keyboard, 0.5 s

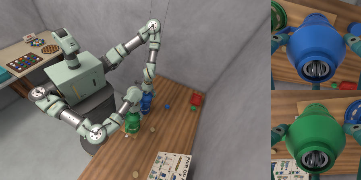R 19 791 420, 0 100 0, 90 0 44, 109, tips 0 -63 147, 55 29 146, -54 30 146. L 118 789 593, 0 100 0, -24 0 97, 110, tips 0 64 147, 54 -30 146, -54 -31 146. Base. Camera 1025, 3 78 63, 100 -4 0

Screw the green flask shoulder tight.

R> a1 r1 q14 z17 thumb 0 -7 0 index 6 6 0 middle -7 5 0 L> r1 q38 z17 thumb 0 5 -1 index 9 -6 0 middle -6 -4 0
